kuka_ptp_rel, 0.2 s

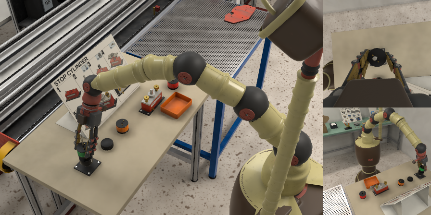R joints -25 47 9 66 29 56 -92, 684 437 112, -9 40 -91, 98 20 -1, 55. Torso joints 174. Base. Camera -318 938 1383, 52 -49 -70, -69 -72 -2

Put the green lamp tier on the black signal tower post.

PTP_REL {A1 0.06, A2 0.59, A3 0.37, A4 -0.15, A5 0.27, A6 -0.68, A7 -0.53}
GRIP(44.4)
